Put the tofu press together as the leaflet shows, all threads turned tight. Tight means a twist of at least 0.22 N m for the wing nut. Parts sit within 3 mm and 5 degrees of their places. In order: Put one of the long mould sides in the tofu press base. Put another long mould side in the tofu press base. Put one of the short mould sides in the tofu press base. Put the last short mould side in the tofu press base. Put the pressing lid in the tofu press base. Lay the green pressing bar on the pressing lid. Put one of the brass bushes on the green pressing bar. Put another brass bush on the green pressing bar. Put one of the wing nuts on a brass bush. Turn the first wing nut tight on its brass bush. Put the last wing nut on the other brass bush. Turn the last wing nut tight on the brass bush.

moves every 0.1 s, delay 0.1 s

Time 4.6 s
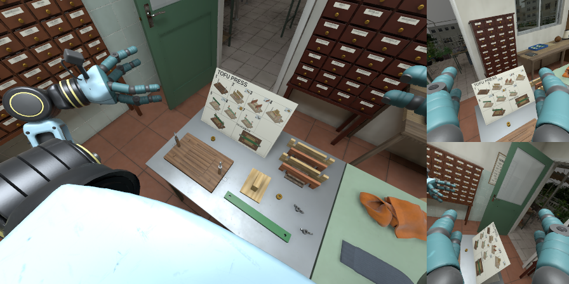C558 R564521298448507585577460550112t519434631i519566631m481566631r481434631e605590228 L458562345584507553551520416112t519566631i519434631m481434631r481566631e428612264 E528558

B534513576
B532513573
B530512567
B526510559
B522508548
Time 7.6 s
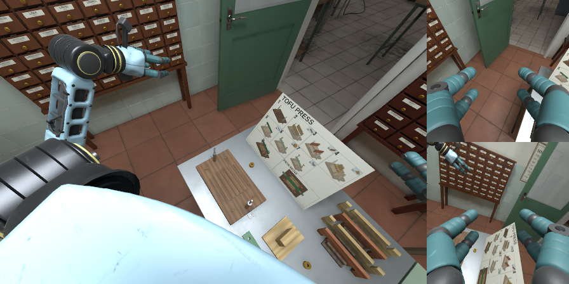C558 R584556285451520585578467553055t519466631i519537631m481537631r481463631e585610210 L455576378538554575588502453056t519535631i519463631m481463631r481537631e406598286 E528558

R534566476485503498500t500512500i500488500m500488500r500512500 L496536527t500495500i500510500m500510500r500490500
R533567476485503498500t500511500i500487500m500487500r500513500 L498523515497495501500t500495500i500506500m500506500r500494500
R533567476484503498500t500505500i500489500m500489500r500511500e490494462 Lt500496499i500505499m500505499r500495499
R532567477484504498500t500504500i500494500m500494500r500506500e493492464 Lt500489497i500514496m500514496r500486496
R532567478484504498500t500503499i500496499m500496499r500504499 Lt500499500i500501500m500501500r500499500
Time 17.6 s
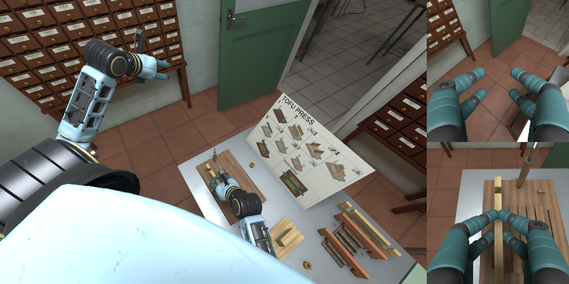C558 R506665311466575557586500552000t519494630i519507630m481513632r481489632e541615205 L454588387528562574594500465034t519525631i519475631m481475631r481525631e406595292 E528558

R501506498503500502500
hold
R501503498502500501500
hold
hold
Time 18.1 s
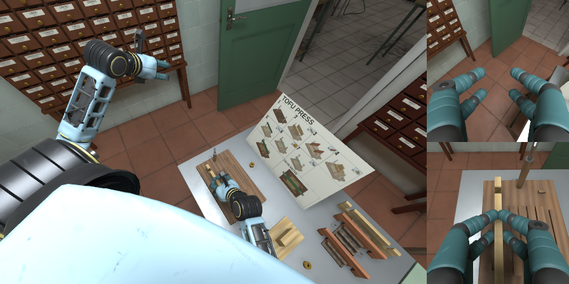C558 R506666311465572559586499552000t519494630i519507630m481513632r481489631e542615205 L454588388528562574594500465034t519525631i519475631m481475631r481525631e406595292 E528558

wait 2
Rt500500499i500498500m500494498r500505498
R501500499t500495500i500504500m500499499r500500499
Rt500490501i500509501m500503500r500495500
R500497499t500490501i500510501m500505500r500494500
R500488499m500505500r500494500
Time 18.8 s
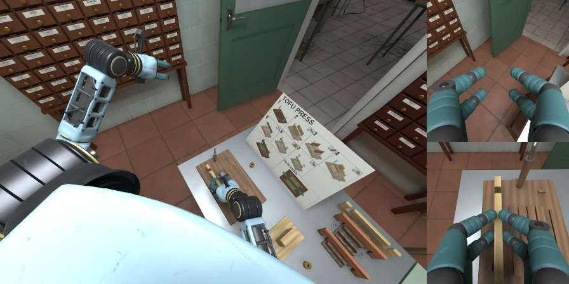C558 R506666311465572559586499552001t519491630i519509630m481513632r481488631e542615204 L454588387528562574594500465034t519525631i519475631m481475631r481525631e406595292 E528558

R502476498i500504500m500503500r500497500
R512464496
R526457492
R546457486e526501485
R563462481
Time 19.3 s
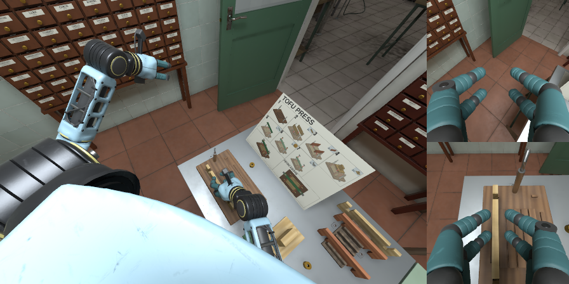C558 R509657310465572559586499551019t519482631i519517631m481518632r481482631e543615202 L454588387528562574594500465034t519525631i519475631m481475631r481525631e406595292 E528558

R576469478
R582475477499500500500
R584480476
R585484476
R585488475
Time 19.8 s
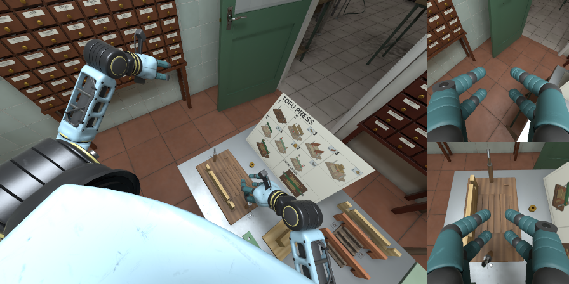C558 R537645302465573559586500551019t519482631i519518631m481518632r481482631e559614194 L454588388528562574594500465034t519525631i519475631m481475631r481525631e406595292 E528558

R586490475500499499500
R587493475
R588495475
R588497476e532481488
R588498476
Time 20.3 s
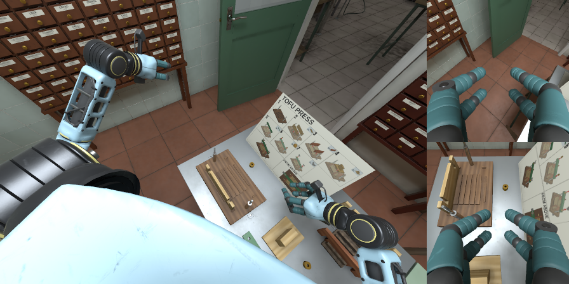C558 R571641292464573558585500552019t519482631i519518631m481518632r481482631e577606185 L454588388528562574594500465034t519525631i519475631m481475631r481525631e406595292 E528558

R587500476500501499500
R588503475
R587506475499501499500
R587509475
R586513476
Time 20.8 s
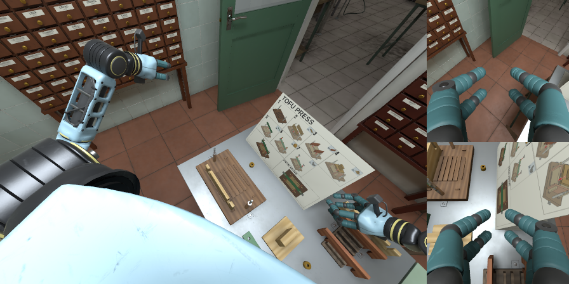C558 R605642283465573558585500552019t519482631i519518631m481518632r481482631e588600184 L454588388528562574594500465034t519525631i519475631m481475631r481525631e406595292 E528558

R585517476
R580524477
R572530479
R553534484
R534533489
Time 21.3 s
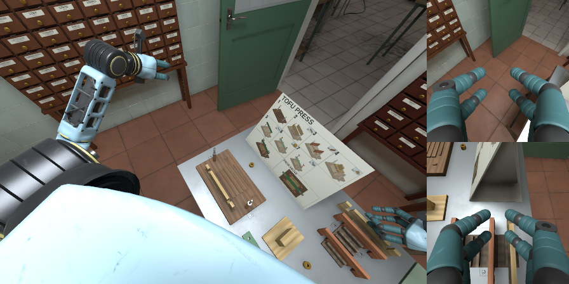C558 R638650274464573558585501552019t519482631i519518631m481518632r481482631e599596194 L454588388528562574594500465034t519525631i519475631m481475631r481525631e406595292 E528558

R516524493
R506514496
hold
R500502499499500499500
hold
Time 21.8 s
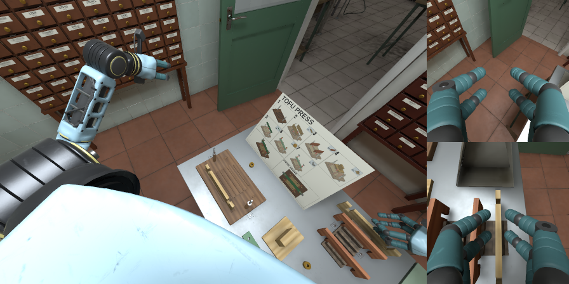C558 R647658271465574558586500552019t519482631i519518631m481518632r481482631e603596202 L454588387527562574594500465034t519525631i519475631m481475631r481525631e406595291 E528558

hold
hold
R499509499
R500519499
R500527499
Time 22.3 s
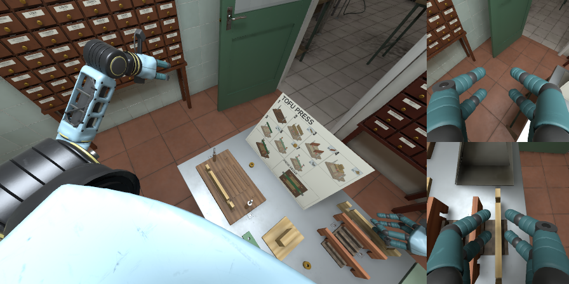C558 R647660271465574557585500552019t519482631i519518631m481518632r481482631e603596203 L454588387527562574594500465034t519525631i519475631m481475631r481525631e406595292 E528558

R500528500
R500521500
hold
hold
hold
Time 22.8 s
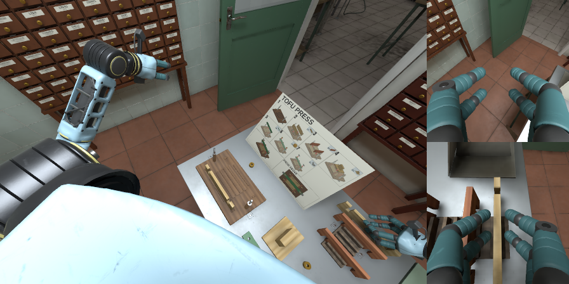C558 R647669271465574557585500552019t519482631i519518631m481518632r481482631e603596210 L454588387527562574594500465034t519525631i519475631m481475631r481525631e405595291 E528558

hold
hold
Rt500505500i500495500m500493500r500506500
hold
Rt500505500i500495500r500506500
Rt500505500i500495500m500493499r500506500
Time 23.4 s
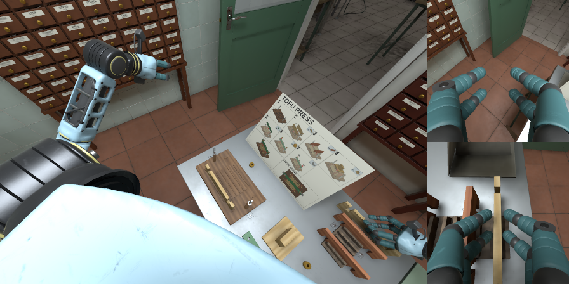C558 R647669271465574557586500552013t519486631i519515631m481514632r481486631e603596210 L454588387527562574594500465034t519525631i519475631m481475631r481525631e406595292 E528558

Rt500505500i500495500m500498499r500501499
Rt500505500i500495500
Rt500505500i500495500
Rt500504500i500495500
Rt500502499i500497498m500494498r500506498
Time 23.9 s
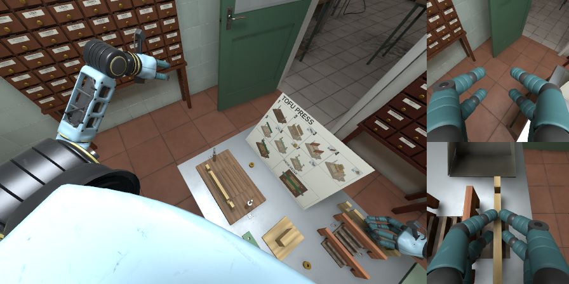C558 R647669271465574557586500552000t519493631i519508631m481512632r481486631e603596210 L454588387527562574594500465034t519525631i519475631m481475631r481525631e406595292 E528558

Rt500505497i500492496m500489496r500511496
R499498499t500502498i500496498m500493498r500507498
Ri500497498r500506498
R499491499
R499481499
R495466498
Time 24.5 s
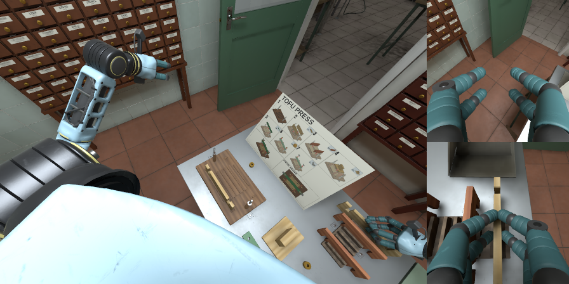C558 R647668271465574557586500552000t519494631i519507630m481511632r481487631e603596209 L454588387527562574594500465034t519525631i519475631m481475631r481525631e406595292 E528558

R486450495i500497499
R469443491
R449443486
R431451483
R419461482
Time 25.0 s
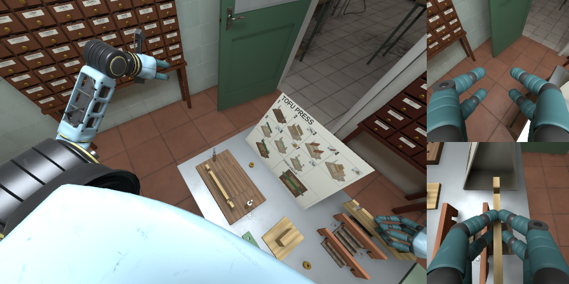C558 R640651269466575557586499551000t519494630i519507630m481511632r481487631e598596191 L454588387527562574594500465034t519525631i519475631m481475631r481525631e405595291 E528558

R413471483
R410479487
R409485492
R408490499
R409494508
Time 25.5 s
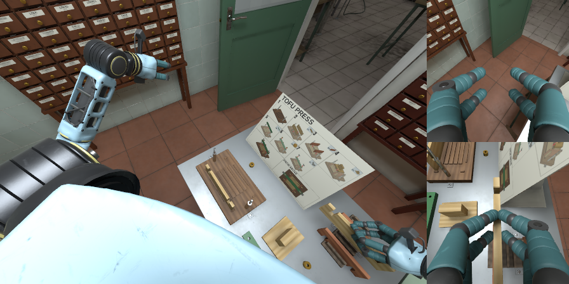C558 R607639264467575557586499551000t519494630i519507630m481511632r481487631e581595170 L454588388527562574594500465034t519525631i519475631m481475631r481525631e406595292 E528558

R410497517
R413501528
R417504537e479522517
R423507547e480532532
R429509555e479539545
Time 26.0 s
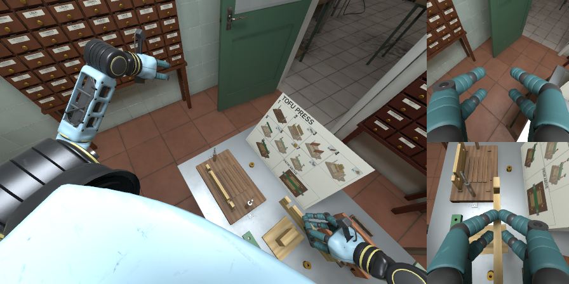C558 R572639271466575557586500552000t519494630i519507630m481511632r481487631e568597167 L454588388527562574594500465034t519525631i519475631m481475631r481525631e406595292 E528558

R435512562e477540557
R440515568e475538566
R445518572
R449520575
R455524575
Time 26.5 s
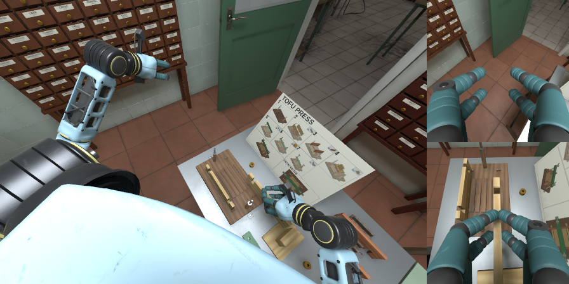C558 R546645296466575557586500551000t519494630i519507630m481511632r481487631e559612188 L454588388527562574594500465034t519525631i519475631m481475631r481525631e406595292 E528558

R460529572
R468532560
R477533542
R487528524
hold
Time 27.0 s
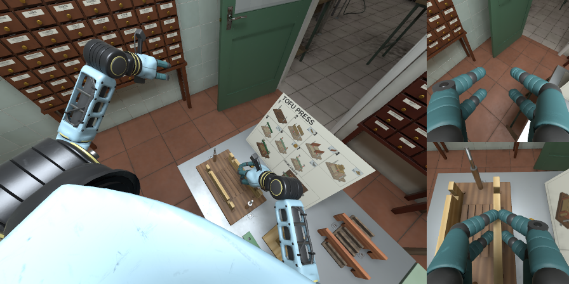C558 R532657322465575557586501552000t519494630i519507630m481511632r481487631e552617213 L454588387527562574594500465034t519525631i519475631m481475631r481525631e406595291 E528558

R498508503
hold
hold
hold
R500500499
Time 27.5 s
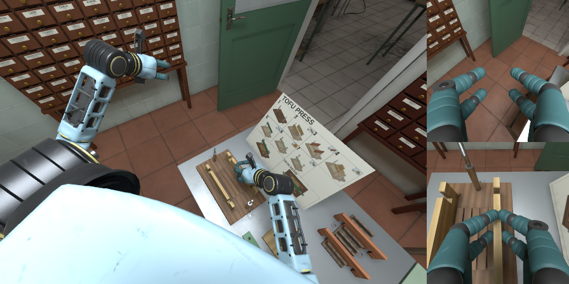C558 R530661325465574557586500552000t519494630i519507630m481511632r481487631e551617217 L454588387528562574594500465034t519525631i519475631m481475631r481525631e406595291 E528558

R500501500500501499500
R500502500501501499500
R500504500501501499500
R500506500
R500507500
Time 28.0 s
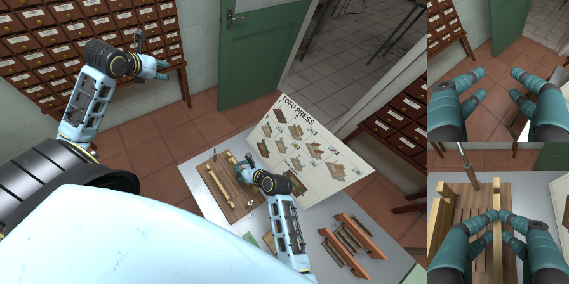C558 R530662325467574558586499551000t519494630i519507630m481511632r481487631e550617217 L454588387528562574594500465034t519525631i519475631m481475631r481525631e406595291 E528558

R500506500
R500505500
R500505499502500501500
R501506498503500502500
R501505498503500502500
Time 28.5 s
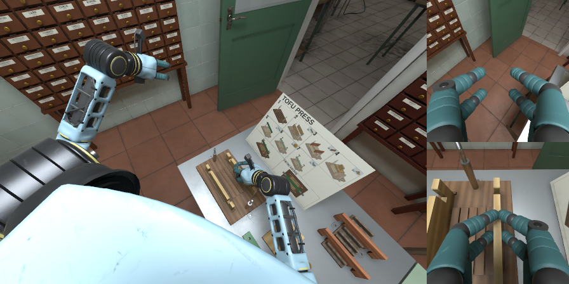C558 R530665326466574559586499551000t519494630i519507630m481511632r481487631e550617217 L454588387528562574594500465034t519525631i519475631m481475631r481525631e406595291 E528558

hold
hold
hold
hold
hold
Rt500500499i500498499m500495498r500505499
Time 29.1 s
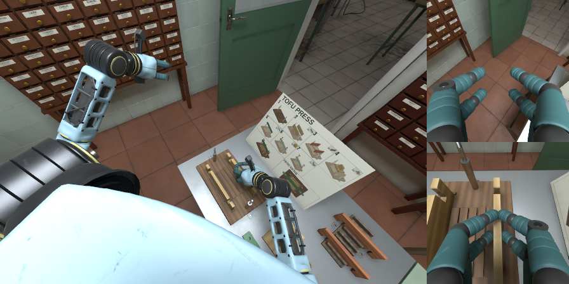C558 R530666326465572560586499551000t519494630i519507630m481511632r481487631e551617217 L454588388528562574594500465034t519525631i519475631m481475631r481525631e406595292 E528558

R500500499t500495500i500504500m500500499r500501499
R500499499t500490501i500509501m500505500r500496500
R500497499t500490501i500510501m500506500r500495500
R501488498m500506500
R502478497m500503500
R509465491499500499500
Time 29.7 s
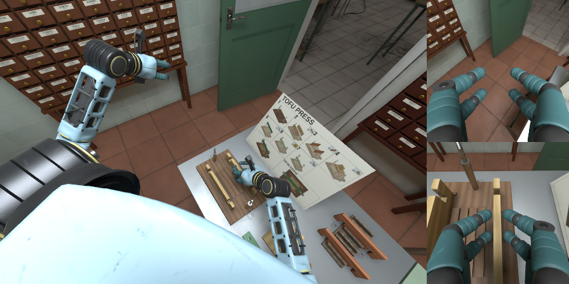C558 R530665326465572560586499551015t519484631i519515631m481516631r481484631e551617216 L454588387528562574594500465034t519525631i519475631m481475631r481525631e406595291 E528558

R518456484498500499500
R533455471495500497500
R546459460493500496500
R557468450492500495500
R562476446491500495500
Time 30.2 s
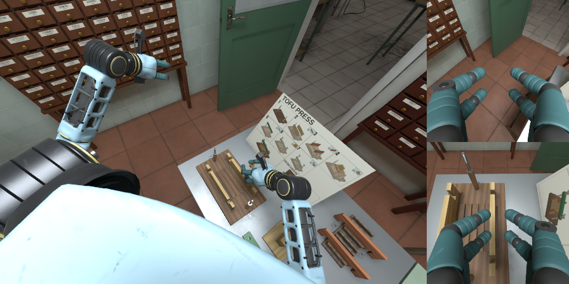C558 R539649318468575557586499551019t519482631i519517631m481518631r481482631e554617210 L454588387528562574594500465034t519525631i519475631m481475631r481525631e406595291 E528558

R564483444490500495500
R565488443490500494500
R565493443489499494500
R566496442489499494500
R566500443489499494500
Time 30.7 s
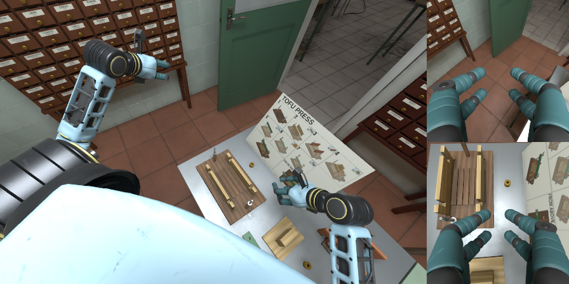C558 R563643296473584547586499551019t519482631i519517631m481518631r481482631e566614197 L454588388528562574594500465034t519525631i519475631m481475631r481525631e406595292 E528558

R567503442490500494500
R567507443490500494500
R566511443490500494500
R566516444490500494500
R564521445490500494500
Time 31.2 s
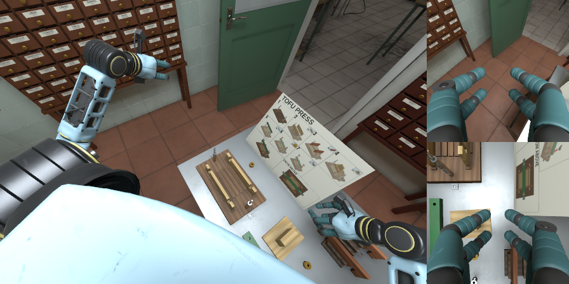C558 R590644274480591535586499551019t519482631i519517631m481518631r481482631e576606183 L454588388528562574594500465034t519525631i519475631m481475631r481525631e406595292 E528558

R559529448490500495500
R552535454492500495500
R538538466494500496500
R524535478496500497500
R512525488
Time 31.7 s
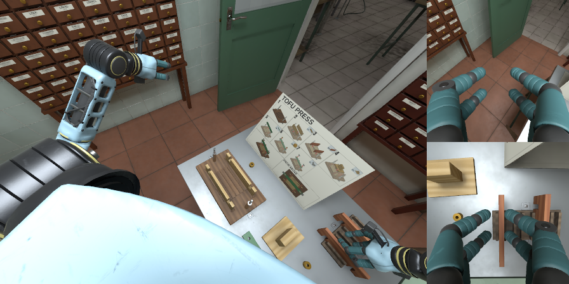C558 R612656255485596524586500552019t519482631i519517631m481518631r481482631e580600176 L454588388528562574594500465034t519525631i519475631m481475631r481525631e406595292 E528558

R505514494
hold
hold
hold
hold
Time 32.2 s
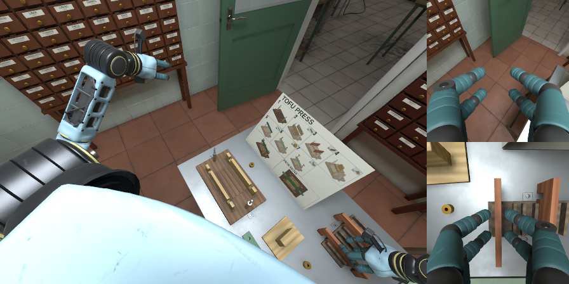C558 R615662252487597522586500552019t519482631i519517631m481518631r481482631e580600177 L454588388527562574594500465034t519525631i519475631m481475631r481525631e406595292 E528558

R500509499
R501519499
R501527499
R500528499
R500521499
hold
